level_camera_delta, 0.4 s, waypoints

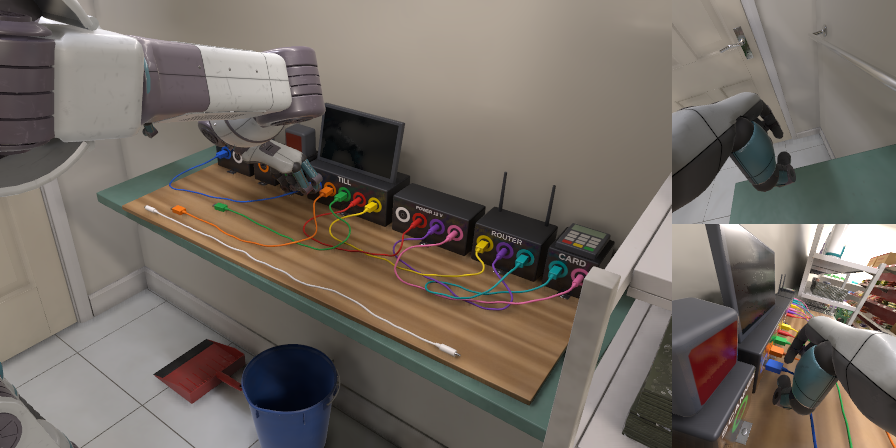R -76 675 1292, 41 91 12, 74 -25 -63, 13, tips 24 35 133, 26 81 135, 9 55 89. L -521 619 1526, 14 96 24, 84 2 -54, 15, tips 24 -33 133, 26 -84 135, 9 -54 93. Base. Camera 730, 0 51 86, 100 0 0

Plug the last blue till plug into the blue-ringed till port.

R499502499500500500499t500500500i500499500m500499504 L500501499500500500499t500500500i500500500m500500500 B500500500
